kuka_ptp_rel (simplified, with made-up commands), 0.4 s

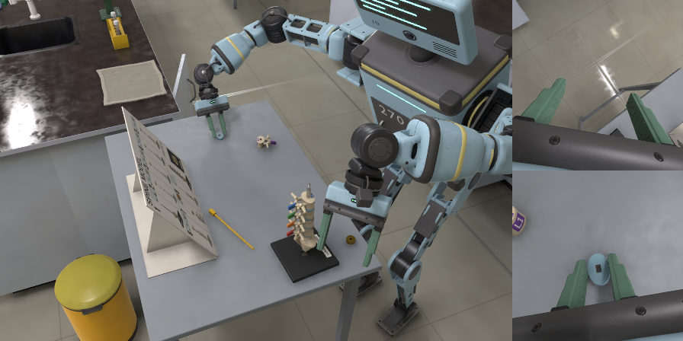R joints 113 83 -110 79 -40 66 -98, 450 -497 17, 19 64 -74, 96 -28 0, 27. L joints 147 31 -109 70 -90 83 62, 674 294 328, 45 22 -87, 45 -90 1, 78. Torso joints 419. Base. Camera 1137 655 1057, -44 -60 -67, -80 61 -2

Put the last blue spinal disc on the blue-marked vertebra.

R: PTP_REL {A1 2.32, A2 1.36, A3 2.15, A4 2.23, A5 -2.62, A6 2.22, A7 4.19}
R: GRIP(0.3)
